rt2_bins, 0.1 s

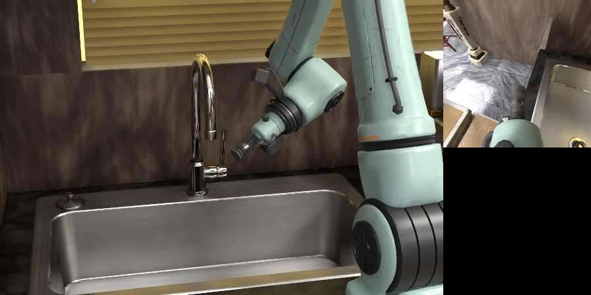R 411 -408 1158, 82 35 -45, 45 -88 14, 40. Camera 656 718 1595, -18 -92 -34, -98 19 -1

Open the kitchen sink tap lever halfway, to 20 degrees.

0 123 115 126 136 128 116 0
